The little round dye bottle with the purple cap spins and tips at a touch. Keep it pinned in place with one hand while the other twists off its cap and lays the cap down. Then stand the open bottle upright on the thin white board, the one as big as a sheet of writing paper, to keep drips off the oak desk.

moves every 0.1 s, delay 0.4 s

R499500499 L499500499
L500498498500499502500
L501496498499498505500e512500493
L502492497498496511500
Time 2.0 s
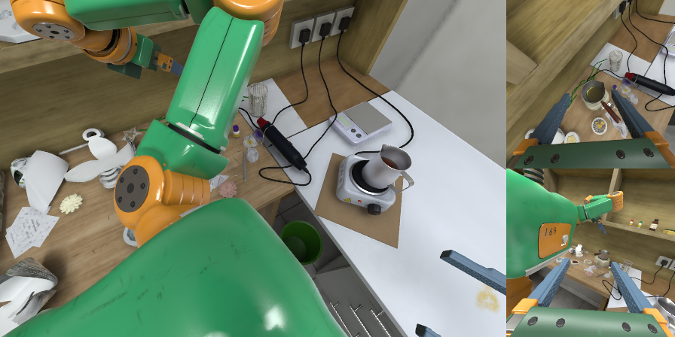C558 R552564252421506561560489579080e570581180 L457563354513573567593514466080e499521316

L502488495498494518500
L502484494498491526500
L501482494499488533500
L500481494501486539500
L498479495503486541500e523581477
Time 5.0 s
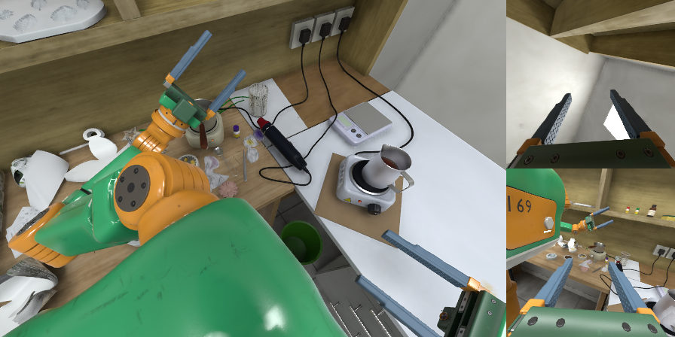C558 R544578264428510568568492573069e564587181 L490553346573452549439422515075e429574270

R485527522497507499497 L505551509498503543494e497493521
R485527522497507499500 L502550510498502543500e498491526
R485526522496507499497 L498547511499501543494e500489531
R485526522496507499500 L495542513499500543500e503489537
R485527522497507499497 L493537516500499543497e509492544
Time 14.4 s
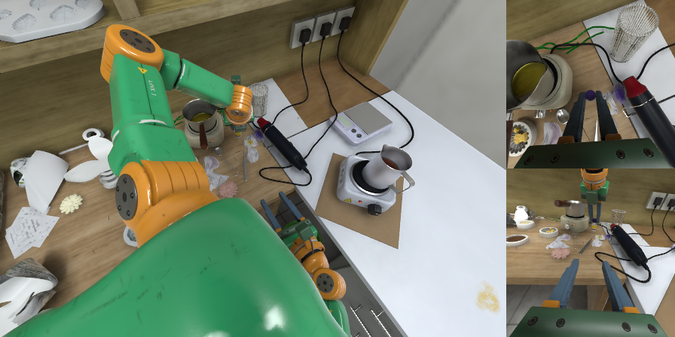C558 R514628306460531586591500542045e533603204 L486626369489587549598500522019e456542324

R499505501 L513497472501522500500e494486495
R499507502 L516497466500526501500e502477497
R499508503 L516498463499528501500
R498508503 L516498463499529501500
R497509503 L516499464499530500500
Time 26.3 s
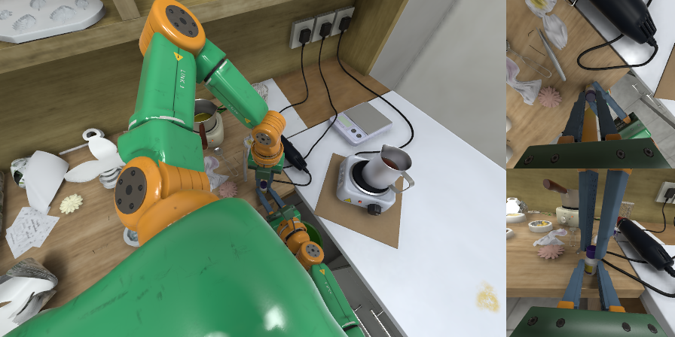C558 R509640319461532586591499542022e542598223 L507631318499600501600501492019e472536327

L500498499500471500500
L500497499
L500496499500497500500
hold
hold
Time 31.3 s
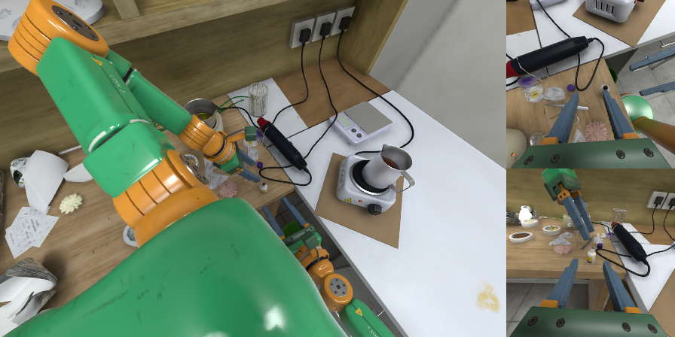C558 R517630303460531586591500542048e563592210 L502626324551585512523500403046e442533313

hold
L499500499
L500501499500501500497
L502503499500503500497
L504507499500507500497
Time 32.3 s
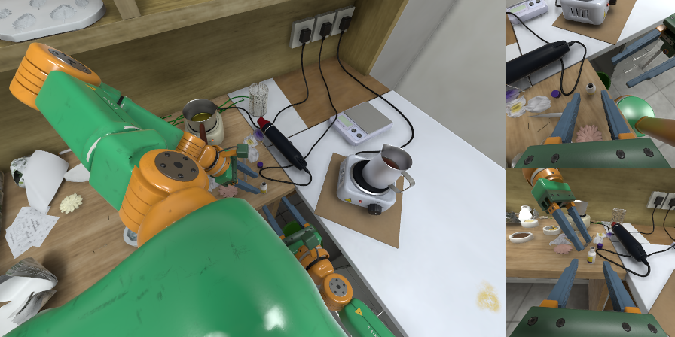C558 R517630303460531586591500542048e563593210 L503630318559581504507500400040e437541311

L506507499
hold
hold
L500500499
L500500499500500500491
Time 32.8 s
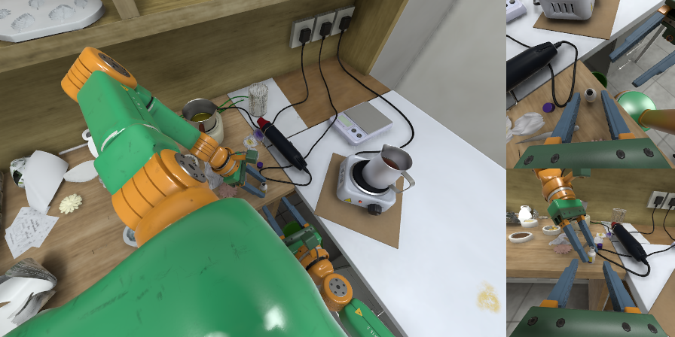C558 R517630303460531586591500542048e563593210 L508638317559581496493500400040e444547318

hold
hold
hold
L500500498500500500485
hold
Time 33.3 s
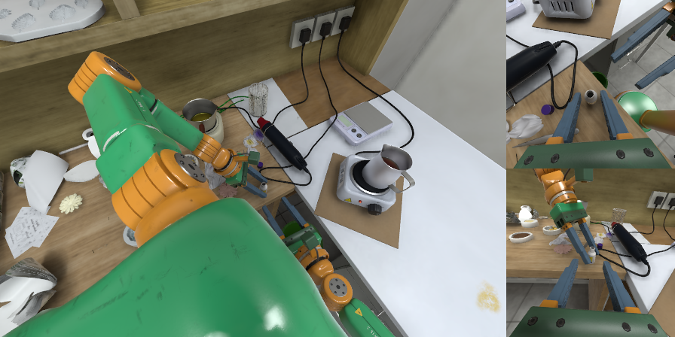C558 R517630303460531586591500542048e563593210 L509639318559581496493500400031e445548318

hold
L499500499
L499498499500500500493
L500495500500500500504
L500491501
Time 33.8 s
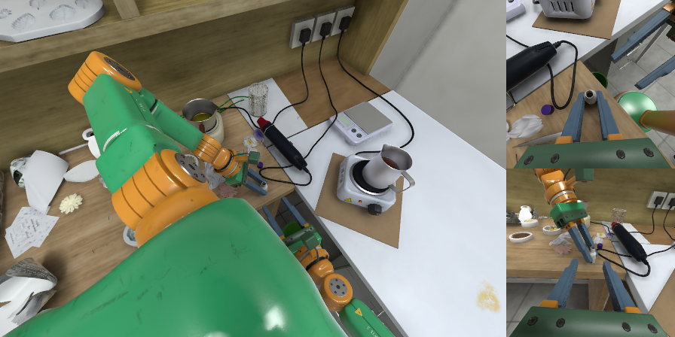C558 R517630303460531586591500542048e563593210 L509639318559581496493500400022e445548318

L501485501
L501483501
L502487501
L501492501
L501496499
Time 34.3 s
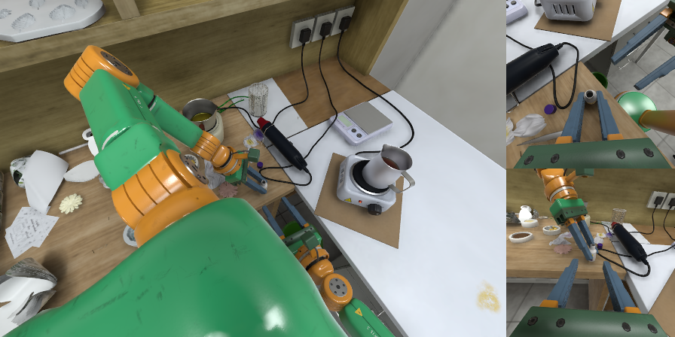C558 R517630303460531586591500542048e563593210 L509636318559581496493499400022e445546318

hold
hold
hold
L501497502501498500500
L502494507501495500500
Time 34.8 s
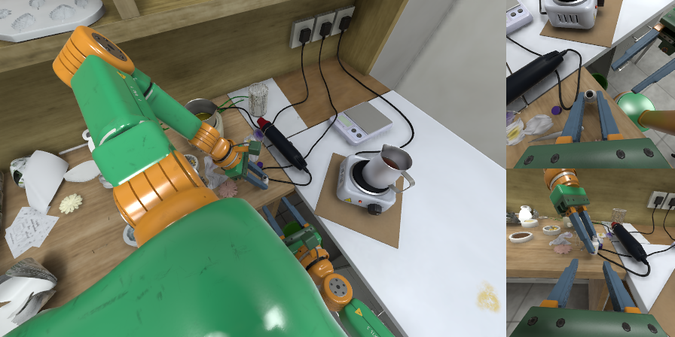C558 R517630303460531586591500542048e563593210 L510631319559581496493499400022e446540319

L505490515500491500500
L508486522500487500500
L510483527500483500500
L512481530501481499500e496499497
L512481531501481499500e496501498
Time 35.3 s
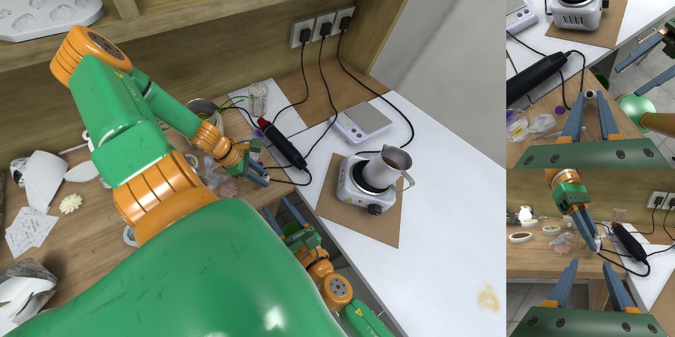C558 R517630303460531586591500542048e563593210 L510630321559581499498500400022e446540318

L512482532501482499500e498505500
L512484534500481500500
L513486536500481500500
L514489538501481499500
L514492540502481499500
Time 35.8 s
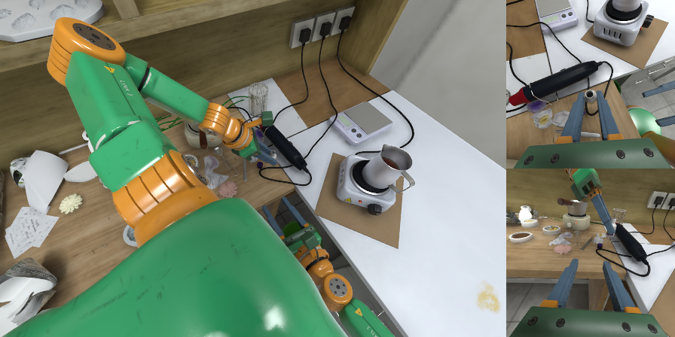C558 R517630303460531586591500542048e563593210 L516621336556581516528500404022e446538318

L514495542502480499500
L513497542501481500500
L513498543501480500500
L514499543501480499500
L514500543502480499500
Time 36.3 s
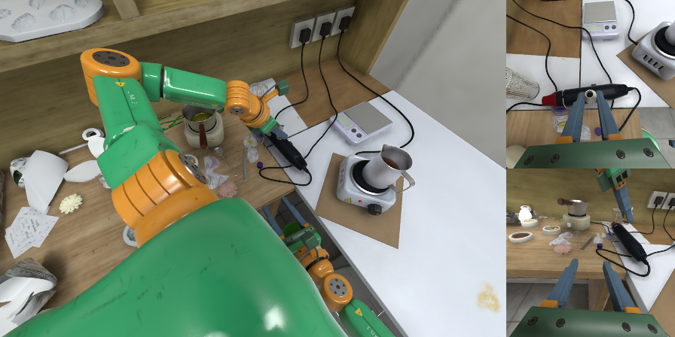C558 R517630303460531586591500542048e563592210 L523616355548581533558499418022e448547320

L514503542502481500500
L513513537501484500500
L511524531501487500500
L506533520502492500500
L503537511
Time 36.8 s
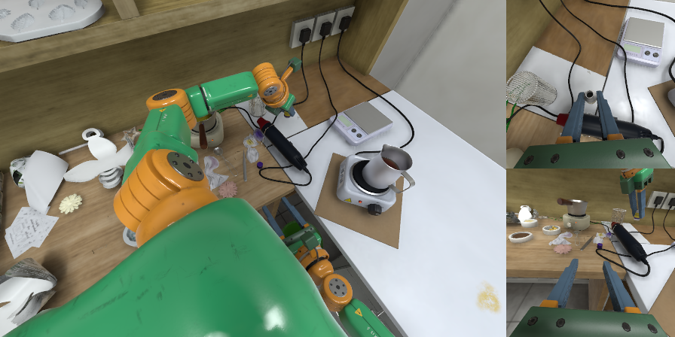C558 R517630303460531586591500542048e563592209 L530616377535581547582499442022e463566323

L501536505502499501500
L500531502
L500523500
L500514499
hold
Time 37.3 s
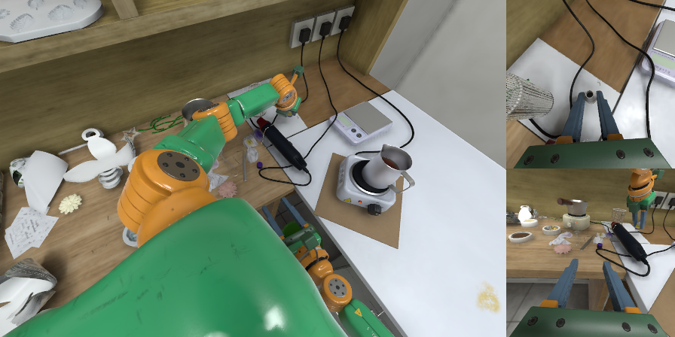C558 R517630303460531586591500542048e563592209 L535631389527581552590499456022e482573322

L499502498
hold
hold
L499502499499500501520
hold
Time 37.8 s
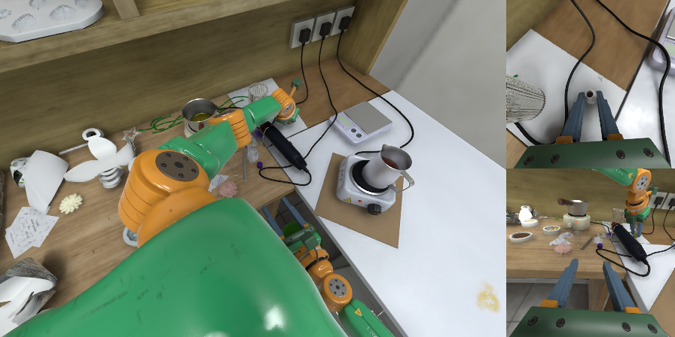C558 R517630303460531586591500542048e563593210 L535639391526581553590500456022e489575321

L499501499500500500500
hold
L499497497
L498493495
L497486492
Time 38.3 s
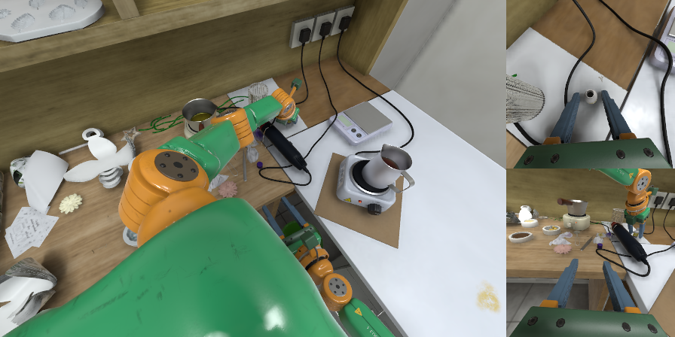C558 R517630303460531586591500542048e563592210 L535640391526581552590500456042e490575320

L494476489500501500503
L492467485500500500507
L491461482500500500500
L492461482
L494470485
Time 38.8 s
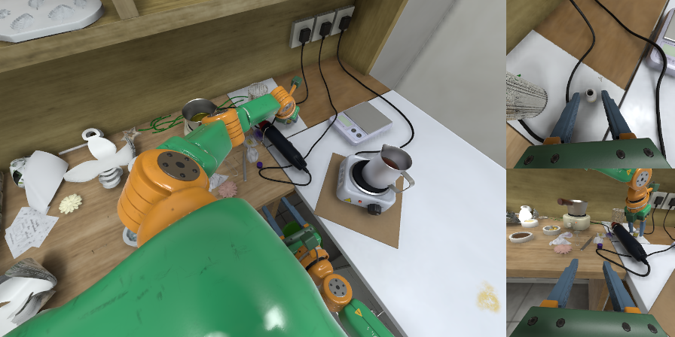C558 R517630303460531586591500542048e563592210 L534636389526581553590500456043e486575321

L496481490
L498491495
L500497498500500500500
hold
hold
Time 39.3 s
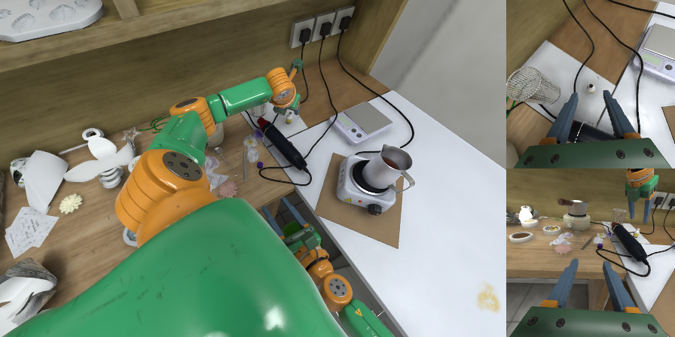C558 R517630303460531586591500542048e563593210 L531619382526581553590500456049e472571324

L499499498
hold
hold
hold
hold
hold
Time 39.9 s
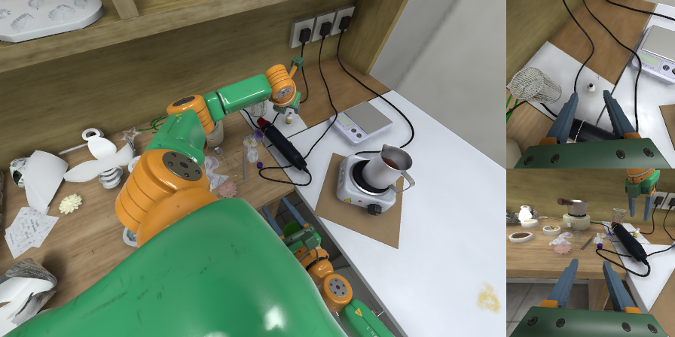C558 R517630303460531586591500542048e563593210 L530618381526581553590500456049e470570324

hold
hold
hold
hold
hold
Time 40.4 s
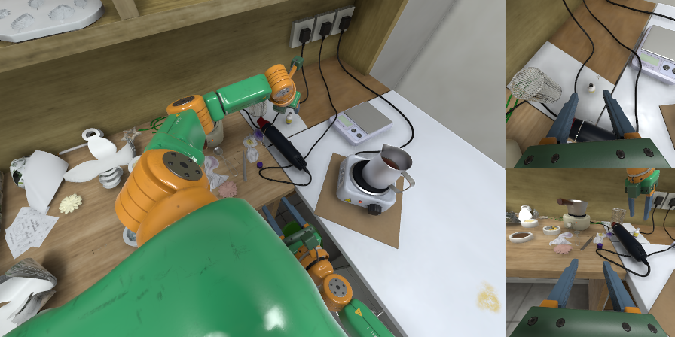C558 R517630303460531586591500542048e563593210 L530618381526581553590500456049e470570324

hold
hold
hold
hold
hold
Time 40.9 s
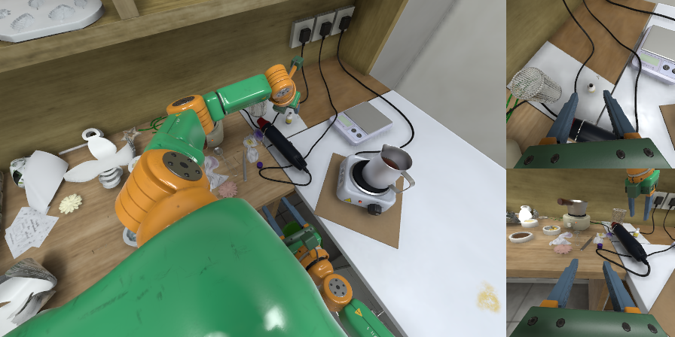C558 R517630303460531586591500542048e563593210 L530618381526581553590500456049e470570324

done
